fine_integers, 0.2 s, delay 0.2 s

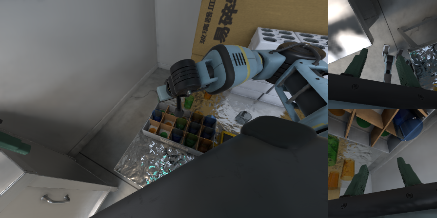R 504 -191 123, 52 -2 -86, 6 100 1, 57. L 419 257 221, -1 1 -100, 2 -100 -1, 57. Base. Head -26 52. Camera 203 -33 475, 56 -27 -79, -43 -90 0
50364,-19129,12267,854,25968,-56,5744,41914,25726,22059,-31291,-370,147,5692,0,0,0,-4489,9044

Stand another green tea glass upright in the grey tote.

54328,-28435,12688,1190,26043,-209,5744,41942,25703,22130,-31287,-376,135,5692,-3,6,1,-4483,9044
